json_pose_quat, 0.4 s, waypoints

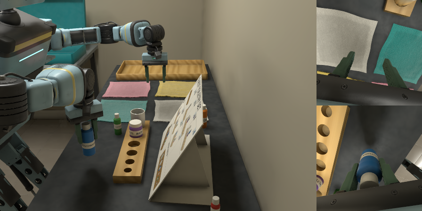R 386 -147 118, -1 0 -100, -77 -64 1, 43. L 564 293 178, 1 -1 -100, -100 -7 -1, 63. Base. Camera 745 -1011 624, -12 91 -40, 99 12 -2
{"right": {"position": [0.386, -0.147, 0.118], "rotation": [0.003, 0.906, -0.423, -0.002], "gripper": 0.043}, "left": {"position": [0.564, 0.293, 0.178], "rotation": [0.000, -0.730, 0.683, -0.008], "gripper": 0.063}, "base": [0.000, 0.000, 0.000]}

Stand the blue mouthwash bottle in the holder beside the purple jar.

{"right": {"position": [0.506, -0.044, 0.120], "rotation": [0.002, 0.907, -0.422, 0.000], "gripper": 0.039}, "left": {"position": [0.564, 0.294, 0.178]}}
